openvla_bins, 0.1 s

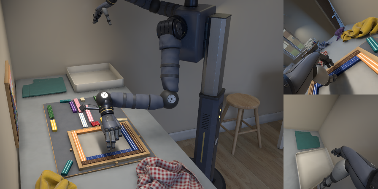R -248 -449 1936, -1 91 40, -88 -20 43, 96, tips 15 -12 123, 21 106 124, 4 106 125, -13 107 122, -28 104 102. L -139 223 1339, 9 99 10, -31 -7 95, 28, tips 15 -25 125, 24 -69 125, 6 -68 125, -10 -40 65, -21 -39 59. Base. Camera 804, 1 -91 -40

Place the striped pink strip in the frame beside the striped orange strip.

128 128 128 128 128 128 255 128 128 128 128 128 128 128 128 128 128 128 128 128 128 128 123 122 139 131 141 134 67 128 127 128 128 129 128 128 128 128 128 128 129 128 128 128 128 128 128
